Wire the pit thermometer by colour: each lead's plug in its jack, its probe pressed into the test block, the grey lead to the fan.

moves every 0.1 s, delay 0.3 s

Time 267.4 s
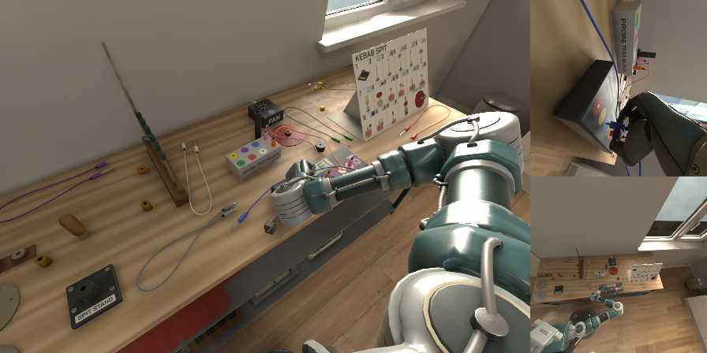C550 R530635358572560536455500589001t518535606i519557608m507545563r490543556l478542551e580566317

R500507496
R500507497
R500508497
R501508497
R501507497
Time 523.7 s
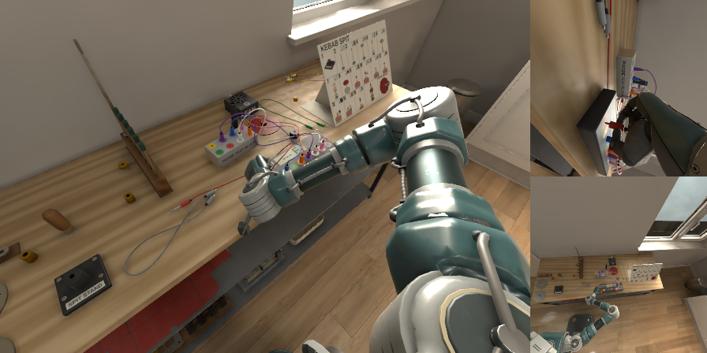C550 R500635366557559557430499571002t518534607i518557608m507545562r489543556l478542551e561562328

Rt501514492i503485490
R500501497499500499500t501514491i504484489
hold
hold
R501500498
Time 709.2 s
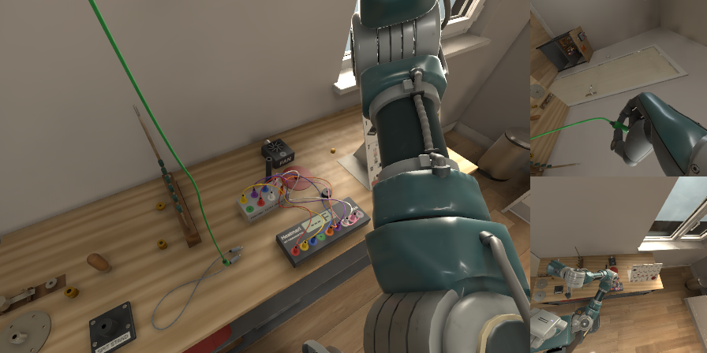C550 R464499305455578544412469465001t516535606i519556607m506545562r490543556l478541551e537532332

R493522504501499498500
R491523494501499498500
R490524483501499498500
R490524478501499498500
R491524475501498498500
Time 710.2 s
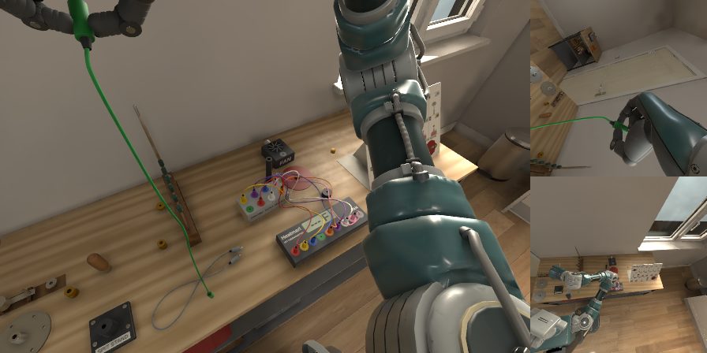C550 R458519302458579544412475461001t517535606i519556607m506545562r490543556l478541551e537543334

R501504505
hold
hold
R499500497
hold
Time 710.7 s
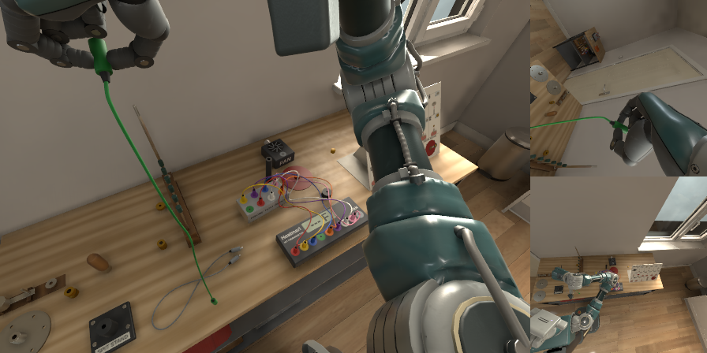C550 R458525303459580544411476460001t517535606i519556607m506545562r490543556l478541551e539548334

hold
hold
hold
hold
hold
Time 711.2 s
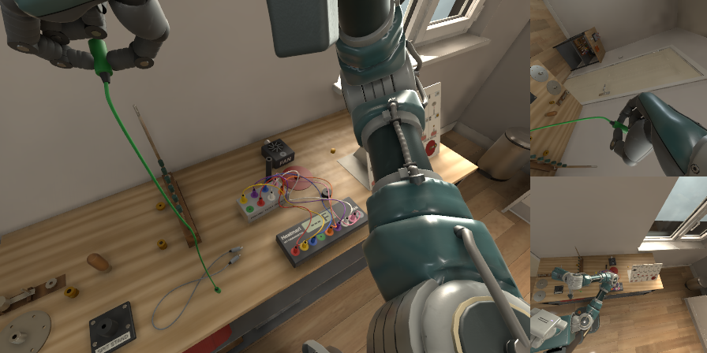C550 R458525303459580544411476460001t517535606i519556607m506545562r490543556l478541551e539548334

hold
hold
hold
hold
hold
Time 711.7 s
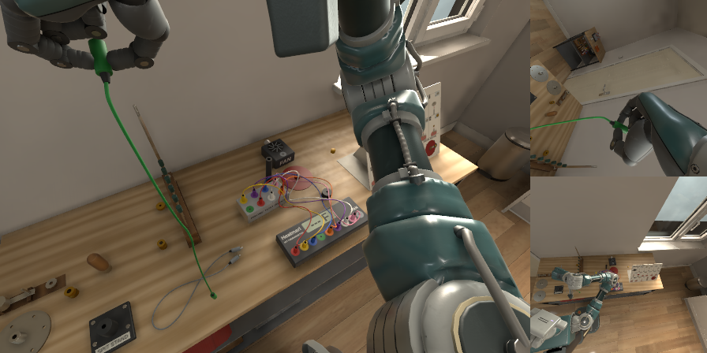C550 R458525303459580544411476460001t517535606i519556607m506545562r490543556l478541551e539548334

hold
hold
hold
hold
hold
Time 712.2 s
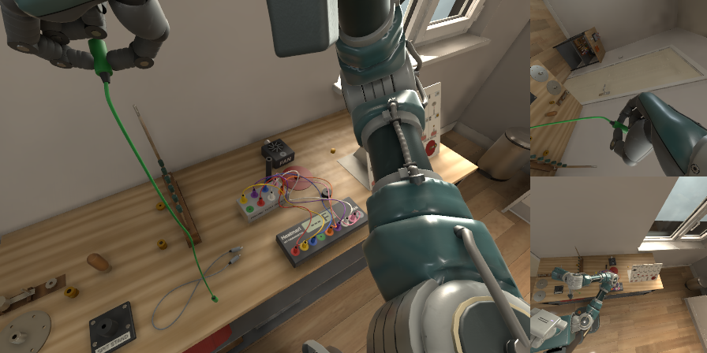C550 R458525303459580544411476460001t517535606i519556607m506545562r490543556l478541551e539548334

hold
hold
hold
hold
hold
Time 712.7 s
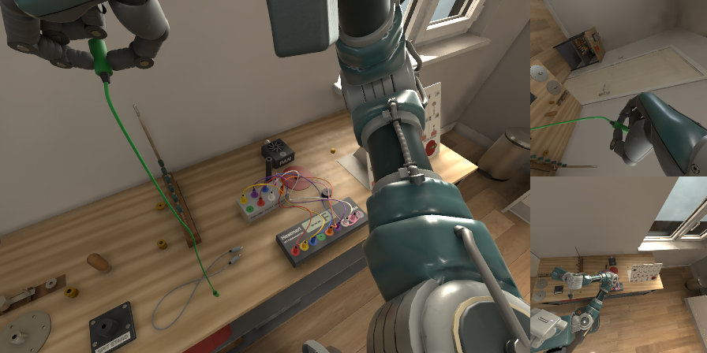C550 R458525303459580544411476460001t517535606i519556607m506545562r490543556l478541551e539548334

hold
hold
hold
hold
R499502498
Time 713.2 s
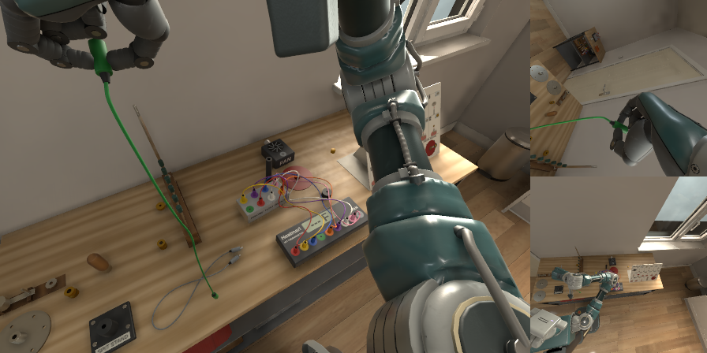C550 R458525303459580544411476460001t517535606i519556607m506545562r490543556l478541551e539548334

R499505498500499499500
R500510499500498498500
R500514500500496498500
R502518503499495497500
R505522506498493496500
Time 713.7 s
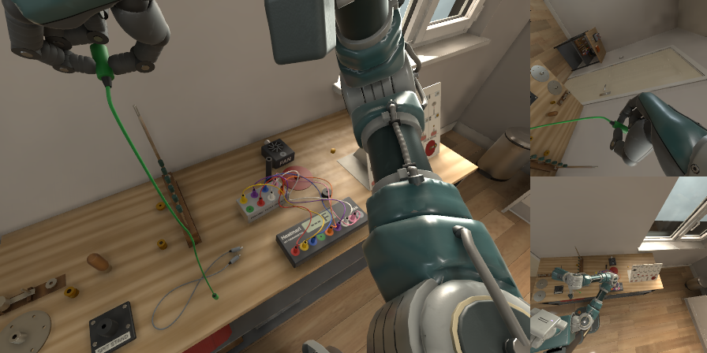C550 R458526303459580544412477459001t517535606i519556607m506545562r490543556l478541551e539549335

R509524510497491495500
R513526514497489494500
R516527518497489494500
R519529521497490493500
R521532524497491493500
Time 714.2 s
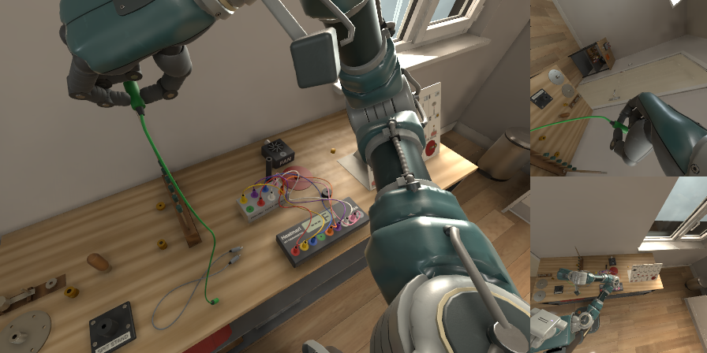C550 R461537307459584536416481450001t517535606i519556607m506545562r490543556l478541551e544558334

R523534526497491494500
R523537527497492495500
R524539528497493495500
R524541530498493495500
R523542531498493495500
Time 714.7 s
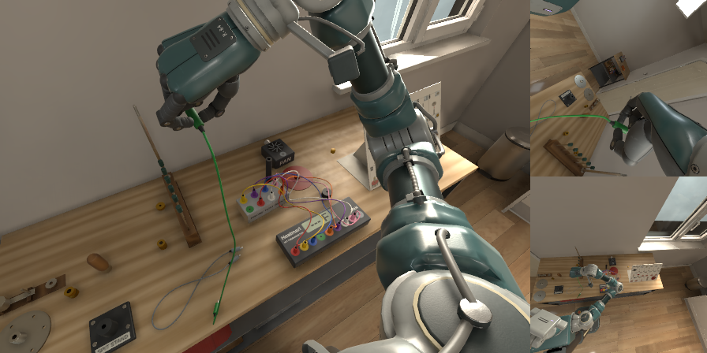C550 R472553318463590525424486437001t517535606i519556607m506545562r490543556l478541551e556572329

R523544532499494495500
R522543532499495495500
R519536527499496496500
R514527520499496496500
R511522516499497497500
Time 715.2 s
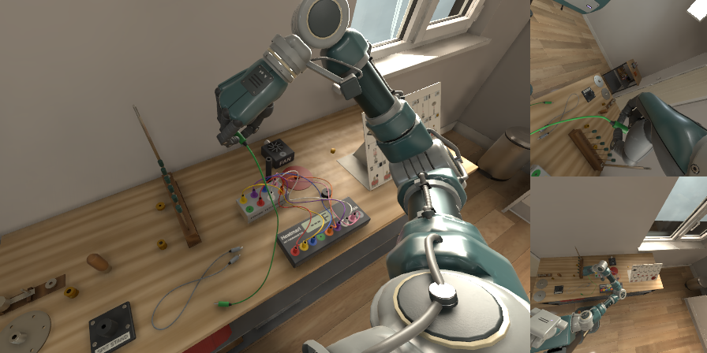C550 R485577336468593516431489429001t517535606i519556607m506545562r490543556l478541551e570584318

R510521516500497497500
R511521516500497497500t503514493i503487492
R511521516500497497500
R511522516499497497500
R511523517499497498500
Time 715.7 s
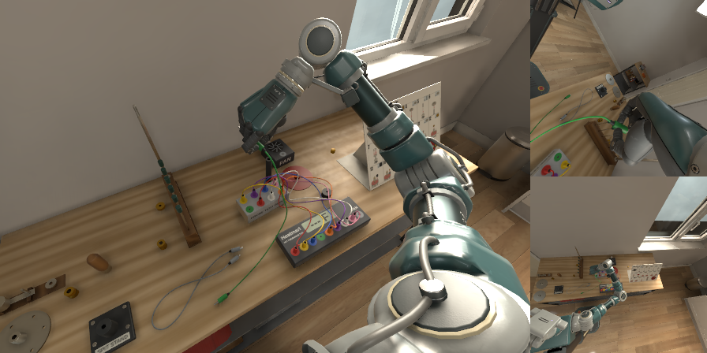C550 R491588345471595513435490425001t517535606i519556607m506545562r490543556l478541551e572586316

R512531521499496497500
R512540524499495495500e495499504
R506547521498493493500e489500507
R500549516498493493500e483505507
R488550505498492493500e476513506
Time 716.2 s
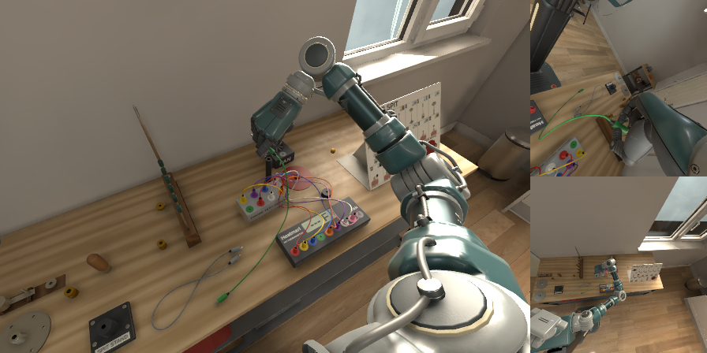C550 R498602355475596509439492421001t518535606i519556607m506545562r490543556l478541551e570588316

R479549496499492493500
R471546487499492492500
R467544481499492493500
R466543477499493493500
R467543475499493493500
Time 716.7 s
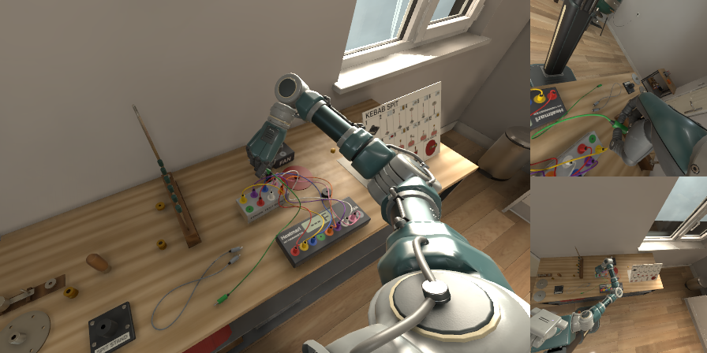C550 R492629358487599502450495413001t518535606i519556607m506545562r490543556l478541551e558593320

R470544474499494493500
R473546474499494494500
R478548476500494495500
R481548479500494495500
R484545484500496496500
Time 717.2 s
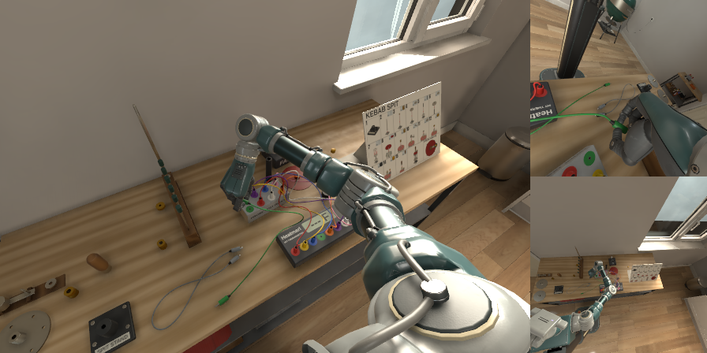C550 R478650348498600499460498409001t518535606i519556607m506545562r490543556l478541551e547601319

R485542488500497496500
R487536492
R488531496500498499500
R491524499
R492519500
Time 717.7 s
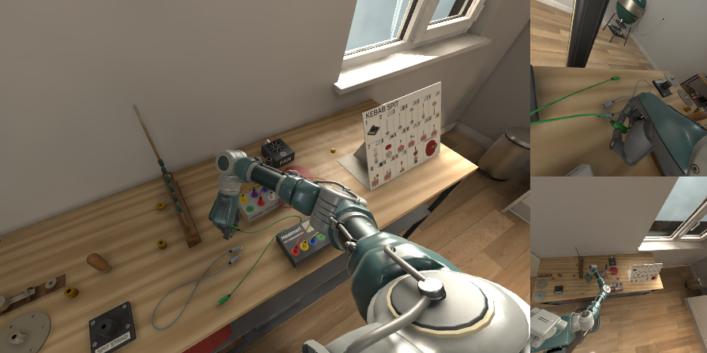C550 R469673340506600498467500406001t518535606i519556607m506545562r490543556l478541551e534609316

R494512501
R496507500
R498502500
hold
R500499499
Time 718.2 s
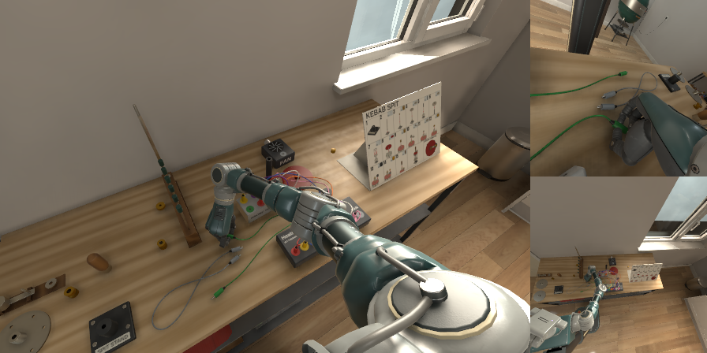C550 R465683340507600497468500405001t518535606i519556607m506545562r490543556l478541551e523611314

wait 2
R500500499
R500501499
R500503499
R499504498
R499505498
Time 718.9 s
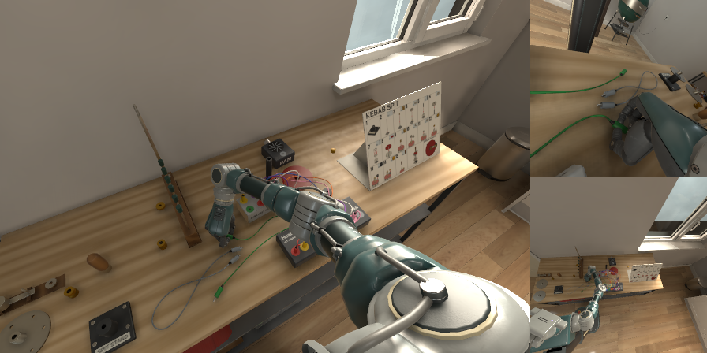C550 R465684340507600498468500405001t518535606i519556607m506545562r490543556l478541551e522611314

R499506498
R500506499
R500499499
hold
hold
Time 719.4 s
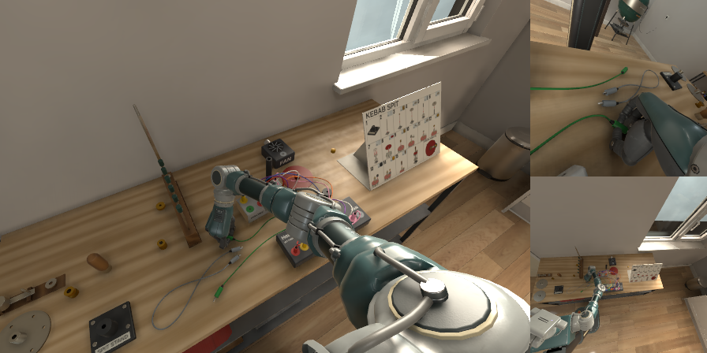C550 R465686341506600497468500405001t519535606i519556607m506545562r490543556l478541551e521611314

hold
hold
hold
Rt501511494i502489493
Rt500504498i501495498
Rt500499500i499500500
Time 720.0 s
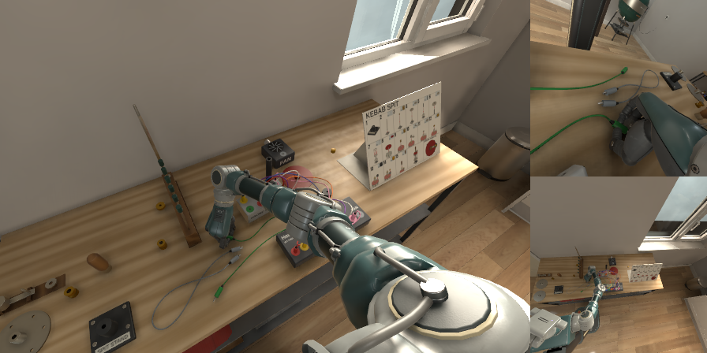C550 R465686341507600498468500405001t519535606i519556607m506545562r490543556l478541551e521611314

Ri496501500
Rt501498500i499502500
Rt500497500i499502500
Rt500494500i498506500m500500501r500499501l500500501
Rt499490500i498511499m500499505r500498504l500499503
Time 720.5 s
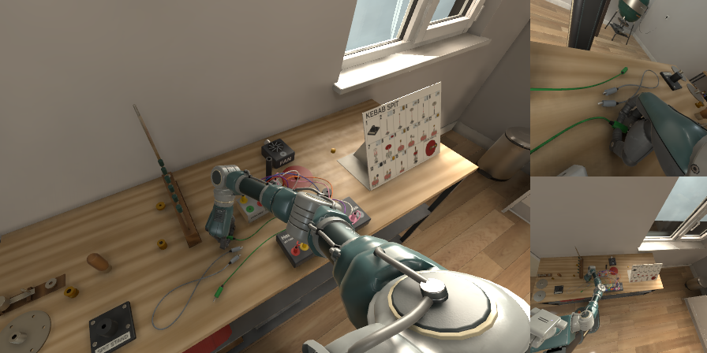C550 R465686341507600498468500405003t518534606i519558608m506545562r490543556l478541551e521611314

Rt499493500i498511499m500499506r500499503
Ri499507500m500500506r500498506l501498506
Ri500501501m500500506r500499504l500500504
Rt500501500i500498501m500500506r500500504l500500503
Ri500499500r500500504l500500503
